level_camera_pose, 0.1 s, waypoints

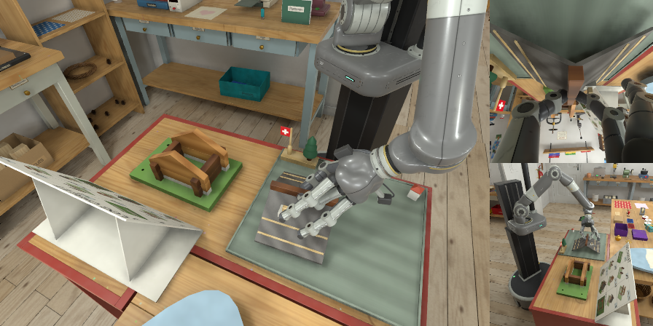R 116 519 409, -67 71 23, -37 -6 -93, 9, tips 0 -17 175, 30 97 174, 0 16 178, -30 101 174. Camera 633, -4 71 70, 100 5 0
R529630352433571523463494407009t500500500i500500500m500500500r500500500

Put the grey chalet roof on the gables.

R520619355431571515474494404000t500520491i500498501m500470484r500497501
